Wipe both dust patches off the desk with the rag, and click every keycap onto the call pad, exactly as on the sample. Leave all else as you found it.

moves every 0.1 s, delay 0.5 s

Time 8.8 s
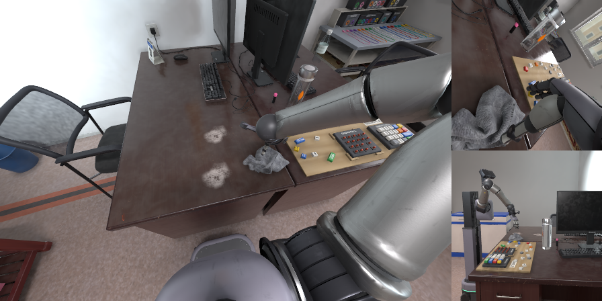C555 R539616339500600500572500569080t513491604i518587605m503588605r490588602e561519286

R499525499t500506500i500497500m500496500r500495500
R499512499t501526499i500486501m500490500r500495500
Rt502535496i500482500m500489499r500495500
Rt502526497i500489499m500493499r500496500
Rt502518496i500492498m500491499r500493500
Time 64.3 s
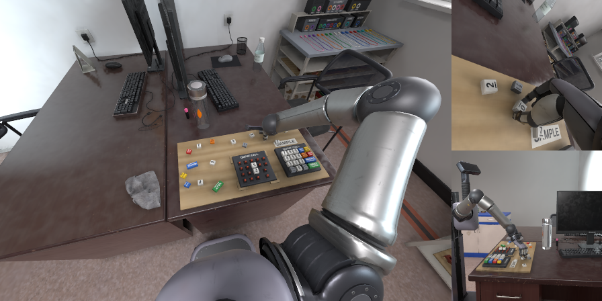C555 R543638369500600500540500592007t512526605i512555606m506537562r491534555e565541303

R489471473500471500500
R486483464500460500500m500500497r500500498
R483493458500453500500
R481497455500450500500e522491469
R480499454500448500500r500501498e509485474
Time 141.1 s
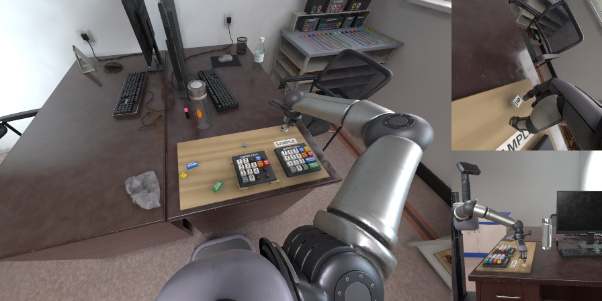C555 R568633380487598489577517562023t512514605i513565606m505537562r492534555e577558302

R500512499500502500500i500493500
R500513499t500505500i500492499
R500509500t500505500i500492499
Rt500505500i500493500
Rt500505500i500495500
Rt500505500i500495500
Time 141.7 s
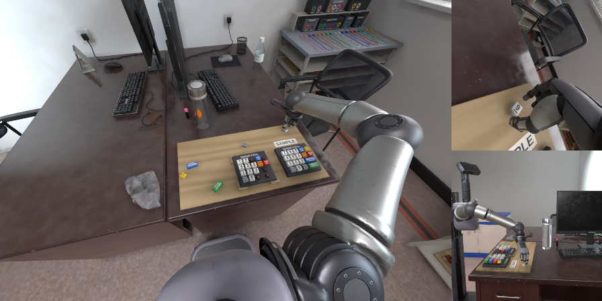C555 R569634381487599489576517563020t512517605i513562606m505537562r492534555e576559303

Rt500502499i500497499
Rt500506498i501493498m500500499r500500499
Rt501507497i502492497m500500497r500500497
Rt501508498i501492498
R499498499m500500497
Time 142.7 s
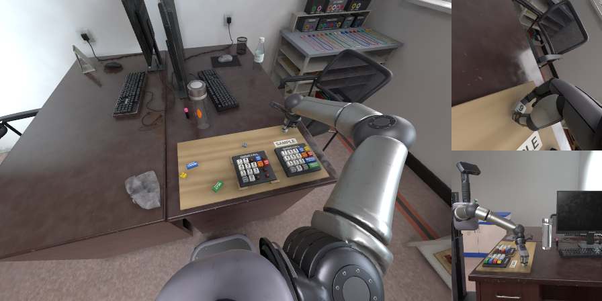C555 R570637382487599489577517562008t513523604i513551605m505537559r492534553e576560304

R452482452500468500500e531498467
R443492444500462500500m500500498r500501499e531505467
R439497440500459500500
R437498439500458500500
R436499438500457500500
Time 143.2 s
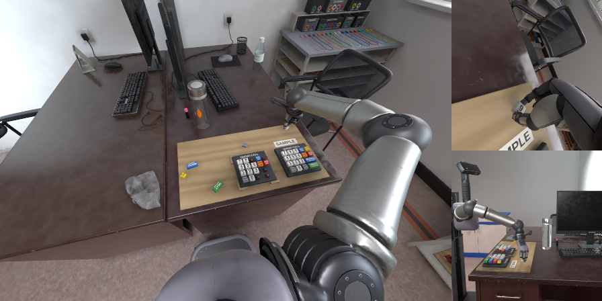C555 R566628378487599488572517567008t513523604i513551606m505537556r492534550e581555298

R436499438499457500500r500501499
R438500439499459500500
R446503446499464501500
R456506457499471501500
R472507472499481501500
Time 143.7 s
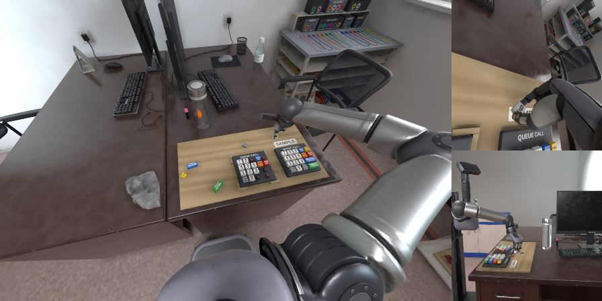C555 R545625357495599484531517594008t513523604i513551606m505537554r492535549e591558287

hold
hold
hold
hold
hold
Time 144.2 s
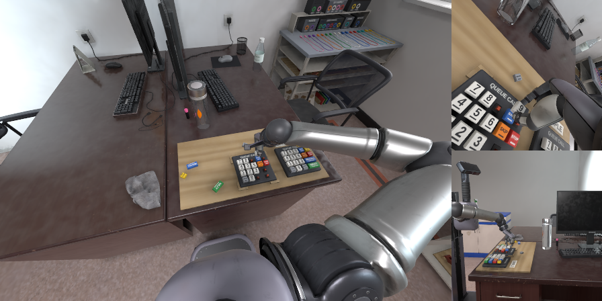C555 R525626337503599483484517597008t513523604i513551606m505537554r492536548e592558286

R498501502496500499500
R498503505492501498500
R497505506489501497500
R497507505490501497500
R498508502493500498500
R499508500496500499500
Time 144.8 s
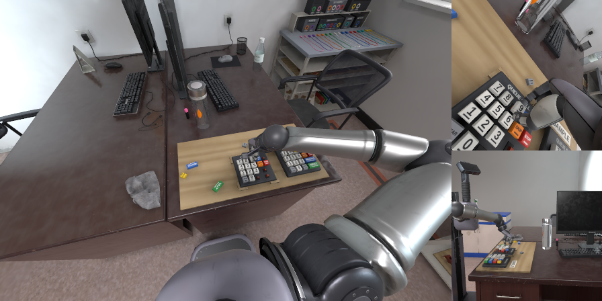C555 R523627334504598483478518596008t513523604i513551606m505537554r492536548e591558286

R499506499
R499504499
hold
hold
hold
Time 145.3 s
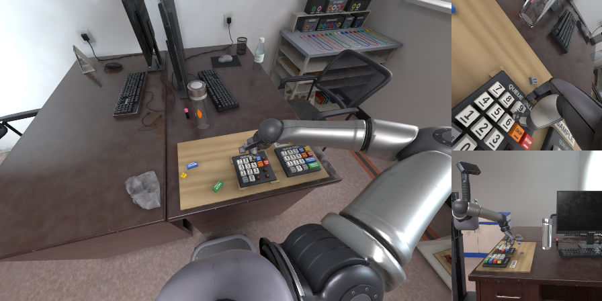C555 R522629336506596472480529593008t513523604i513551606m505537554r492536548e587555291

Rt501504499i501496499
R499499500500501500500t499500500i500499500
Rt500498500i500502500
R499499500500500500500t500497500i500503500
R500496500t500496500i499503500
R500492500t500497500
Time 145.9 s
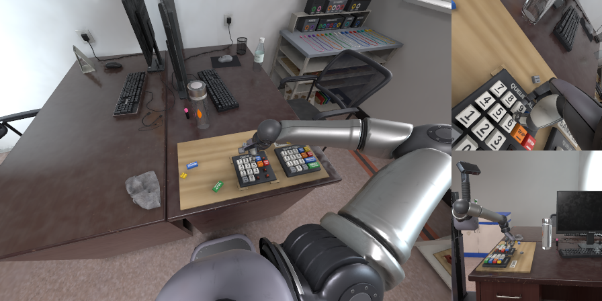C555 R522631335507595470479530593008t513523604i513551606m505537554r492536548e586555292

R500485500t500497500i500501500
R499480500i500502499m500500501r500500501
R498482501t500502500i500503499m500498503r500499504
Ri500502500m500499506r500499505
Rm500500505r500499505
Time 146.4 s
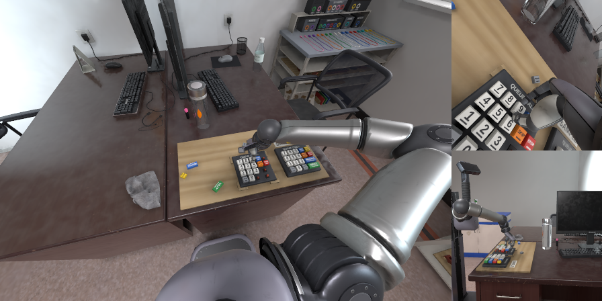C555 R522630336506595470480530593012t513521604i513554606m505537554r492536548e586554292

Rm500500503
Rm500500502r500499502
R500499499m500500502
Rr500500501
hold
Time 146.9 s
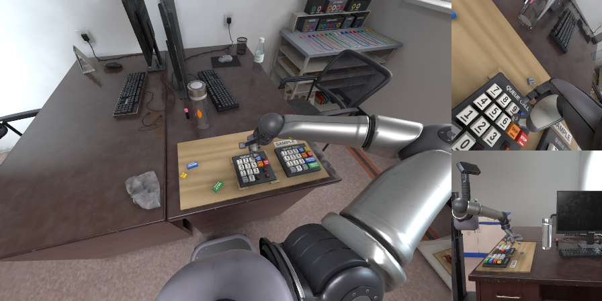C555 R522625336506595470480530593013t513521604i513557605m505536558r492534552e587553291

R497499499t500496501i500504500m500501501
R487499499501499500500t500493501i500507500
R473499498503498500500t500494500e484492515
R454500496504496500500e470486526
R437500495504495501500
R426500494504494501500
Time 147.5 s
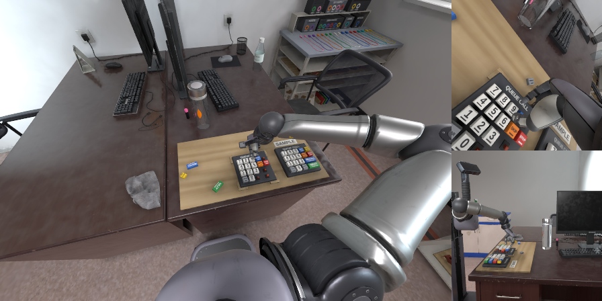C555 R522624336506595470480530593014t513521604i513558606m505536561r492534555e587553290

R420500493504493502500
R418500492504493502500
R418501491504493502500
R418508491504494502500
R420516491504494502500e427508523
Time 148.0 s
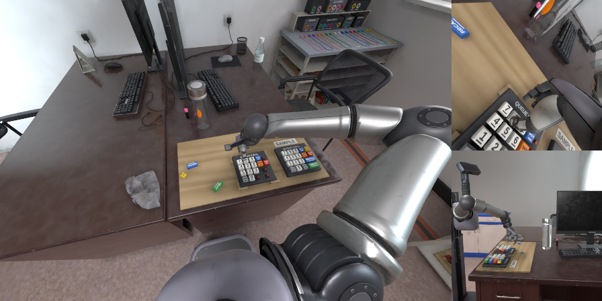C555 R509624335507596474476527593023t512515604i513564606m505537562r492534555e579549297

R430524492504494502500
R444528493504495502500
R464522495
hold
hold
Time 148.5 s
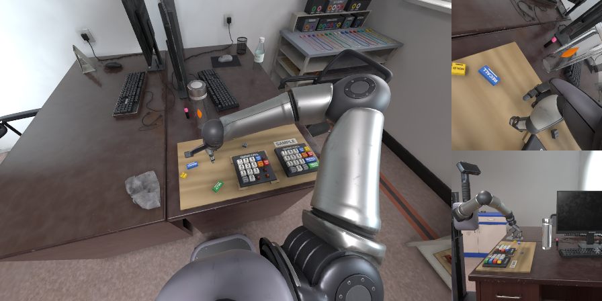C555 R475626333508598480467521592023t512515604i513564606m505537562r492534555e547544312

hold
hold
R500500500
hold
hold
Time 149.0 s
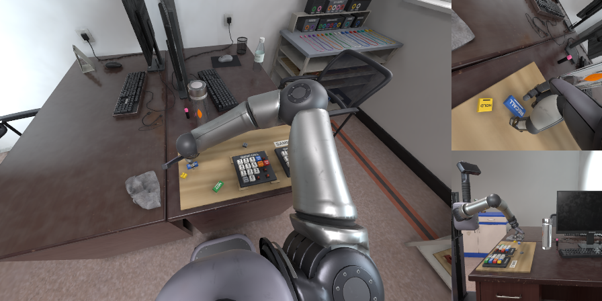C555 R461633331507598484463518591023t512515604i513564606m505537562r492534555e533549315

R500500500
R501500500
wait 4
R498506500t500506500i500494500
R498511501500499500500
R498512501i500494500
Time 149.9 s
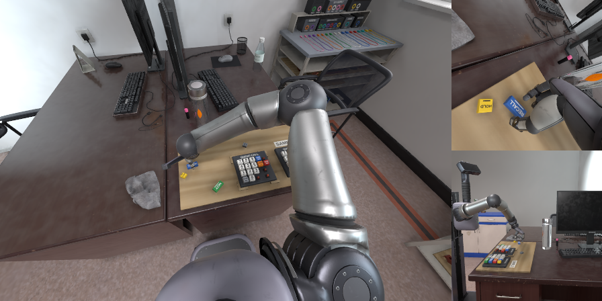C555 R461634331507598484463517591023t512515604i513564606m505537562r492534555e533549315

R498508500t500504500i500494500
R499504499t500504500i500494500
Rt500504500i500494500
Rt500504500i501493500
Rt500504500i501493500
Rt500503499i501495498
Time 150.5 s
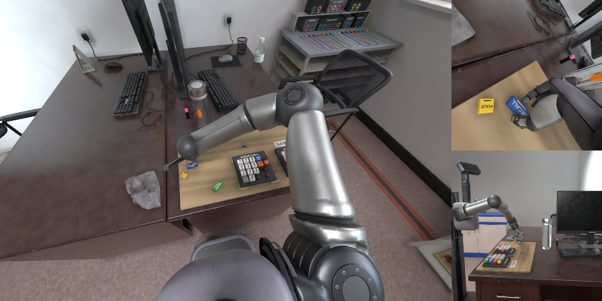C555 R461637332507598484462517591013t513521604i513557606m505537562r492534555e532551316

Rt501507498i501492497m500500497r500500498
Ri501493497
R500499499t501510498i501492498r500500497
R500488499t501509498m500500497
R501476499500502500500r500500498
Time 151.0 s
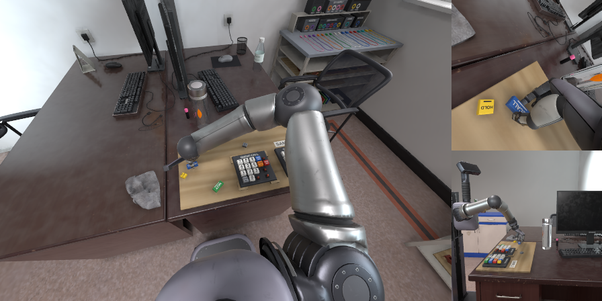C555 R460637332507599484462517591008t513523605i513552606m505537562r492534555e532551316

R506465499500508500500
R513462498500516500500m500500497r500500498
R523471497500529500500
R532482496500540500500
R537492495500547500500r500501498e510491495
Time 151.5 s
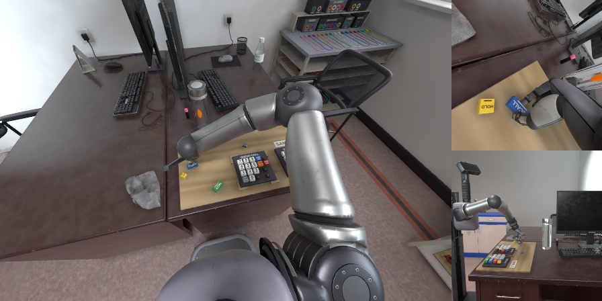C555 R461636331507598484462517591007t513524605i513551606m506537558r492534552e532551316

R540497495500550500500
R541499495500551499500
R542499495500552499500
R542499494500552499500
R541499494500552499500
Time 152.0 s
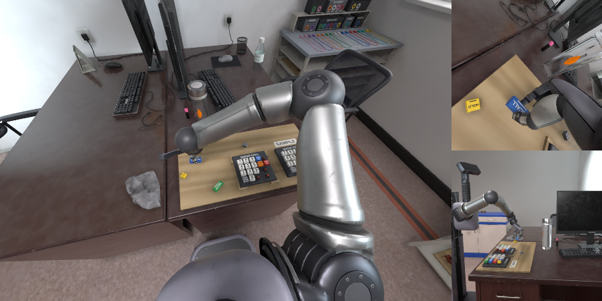C555 R469625331500598482498518598007t513524605i513551606m506537555r492534549e537542312

R541499494501552499500
R541500494501552499500
R541500494500552499500
R540500493500552500500
R540499494500552500500
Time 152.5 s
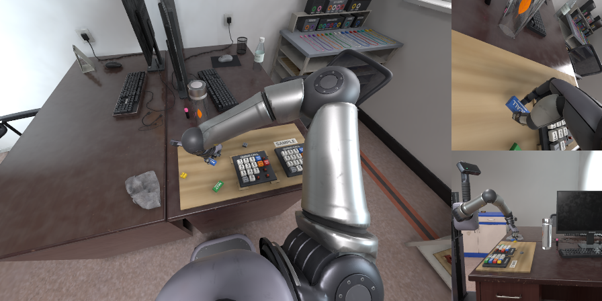C555 R483625329490598485555518582007t513524605i513551606m506537555r492535548e540541311

R540499494500552500500
R540499494500551499500
R540499493500551499500
R540500493500551499500e535508491
R539499494500552499500
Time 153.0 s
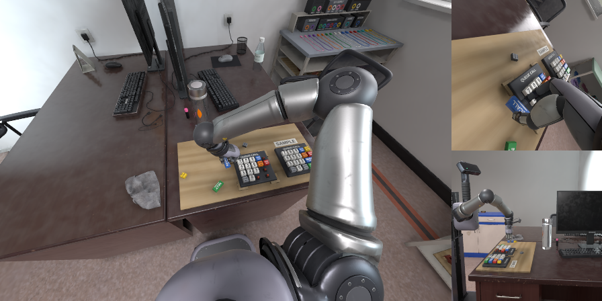C555 R499625328483598495594518528007t513524605i513551606m506537555r492535548e546541310

R539499494500552500500
R539500494500552500500
R539500494500552500500
R538500494500550499500
R532503495500544499500
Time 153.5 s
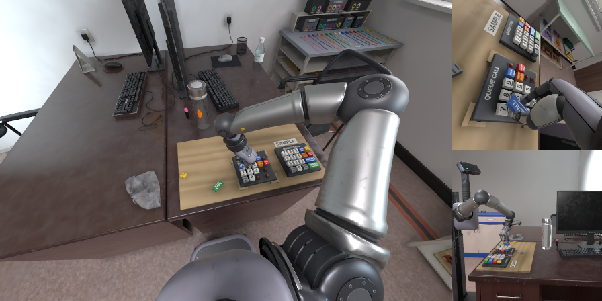C555 R516625326484598508588518456007t513524605i513551606m506537555r492535548e561543307

R525506496500535499500
R516506497499523500500
hold
hold
R500500499
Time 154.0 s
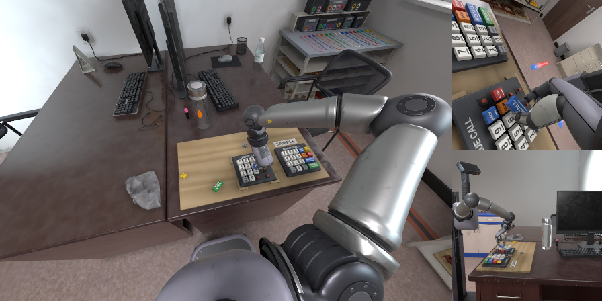C555 R530625324492598516546518413007t513524605i513551606m506537555r492535548e573546301

hold
hold
hold
hold
R499499499
